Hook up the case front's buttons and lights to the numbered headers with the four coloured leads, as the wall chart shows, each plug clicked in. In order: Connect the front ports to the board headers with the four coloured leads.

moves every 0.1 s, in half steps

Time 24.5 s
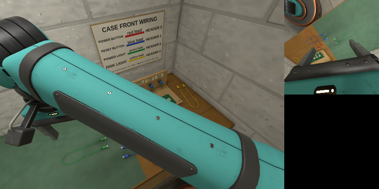C544 R453577295500600500402500481110

R502498498
R513496507508500502500
R529496520522502504500
R548496536537502507500
R564494549551504510500
R573494559561504511500
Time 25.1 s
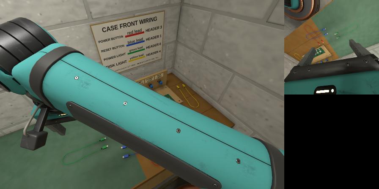C544 R458577299497599514402500482110

R579492563567506510500
R582490565569506511500
R582488565569504511500
R577488561565504511500
R571488554560504509500
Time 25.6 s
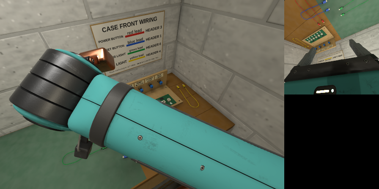C544 R472576311492584553401500485110

R555490538544502508500
R534492523528502505500
hold
R506498502506500500500
hold
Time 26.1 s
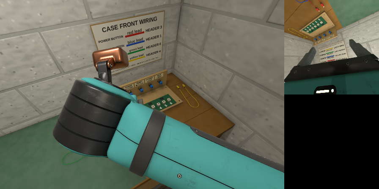C544 R479575316491572569401500487110

hold
hold
hold
hold
R502496498
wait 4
E504510
